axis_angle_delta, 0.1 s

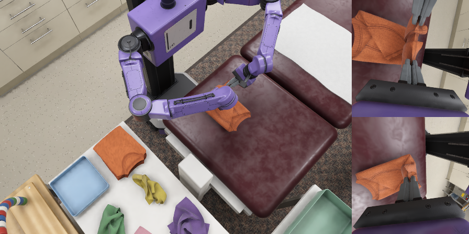R 441 -83 909, -39 20 -90, -92 -1 40, 5. L 440 34 909, -37 -34 -86, -92 0 40, 6. Base. Camera 765 -572 2024, -31 24 -92, 68 73 -4

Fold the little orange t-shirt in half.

right position: 3.0 0.0 -2.6; rotation: -0.01 0.97 -0.24 2.1; gripper: 0.0
left position: 3.0 0.0 -2.6; rotation: -0.01 1.00 0.00 2.0; gripper: 0.6
base: 0.0 0.0 0.0
